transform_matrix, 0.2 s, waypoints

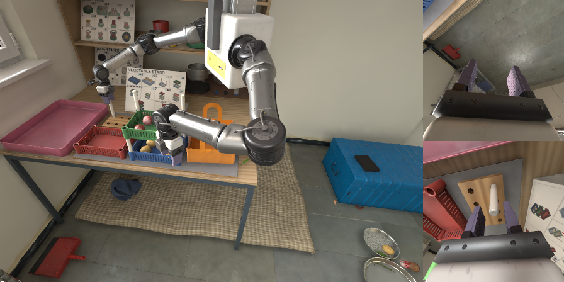R 613 -418 160, 0 0 -100, -49 -87 0, 38. L 395 310 259, 0 0 -100, -34 94 0, 61. Base. Camera 496 896 813, -32 -70 -63, -92 38 4
right matrix: 0.870 -0.492 0.002 0.613 -0.492 -0.870 0.001 -0.418 0.001 -0.002 -1.000 0.160; gripper: 0.038
left matrix: -0.939 -0.344 0.001 0.395 -0.344 0.939 0.000 0.310 -0.001 0.000 -1.000 0.259; gripper: 0.061
base: 0.000 0.000 0.000

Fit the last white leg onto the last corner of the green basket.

right matrix: 0.871 -0.492 0.004 0.613 -0.492 -0.871 0.001 -0.418 0.003 -0.003 -1.000 0.136
left matrix: -0.939 -0.344 0.002 0.395 -0.344 0.939 0.000 0.310 -0.001 -0.001 -1.000 0.258
